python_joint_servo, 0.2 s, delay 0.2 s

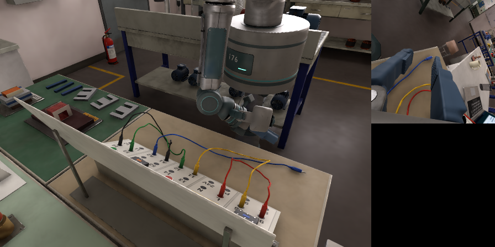R joints -21 72 98 61 61 -22, 361 332 921, -58 60 -55, 40 80 45, 45. Torso joints 405. Camera 917 609 1418, -48 -64 -60, -78 62 -4
arm.servo_j([-0.368, 1.251, 1.707, 1.073, 1.067, -0.375])
arm.gripper.move(0.045)
torso.move(0.405)

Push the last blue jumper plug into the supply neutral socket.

arm.servo_j([-0.341, 1.321, 1.764, 1.327, 1.143, -0.388])
